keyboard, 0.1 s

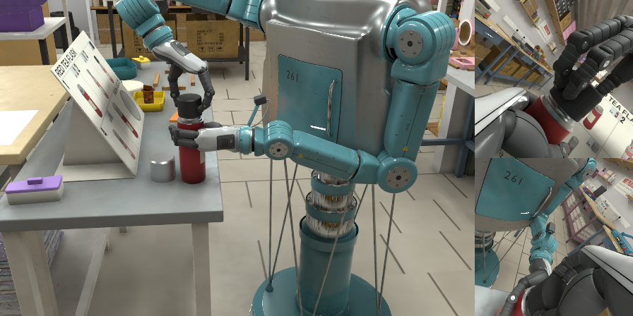R -103 351 1008, -1 100 1, 93 1 -37, 44, tips 16 17 124, 21 75 125, 4 77 125. L -127 418 1029, -78 1 63, 63 0 78, 19, tips 16 -32 123, 21 -72 124, 4 -59 124. Base. Camera 537, 0 43 90, 100 0 0

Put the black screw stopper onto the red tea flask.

R> d2 s1 e11 x15 L> x15
